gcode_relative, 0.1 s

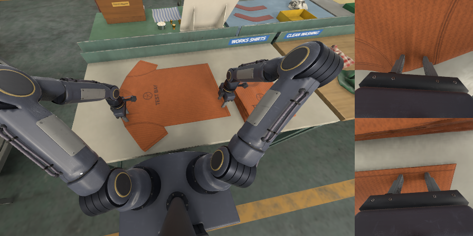R 456 -377 14, 0 1 -100, -100 0 0, 56. L 455 225 14, 0 0 -100, -100 0 0, 47. Base. Camera 36 -12 672, 47 -8 -88, -18 -98 0

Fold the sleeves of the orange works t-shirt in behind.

T1 G91 G1 X0.0 Y0.0 Z0.0 A0.0 B0.0 C0.0 S55.7
T2 G91 G1 X0.3 Y-0.3 Z0.0 A0.0 B0.0 C0.0 S55.9
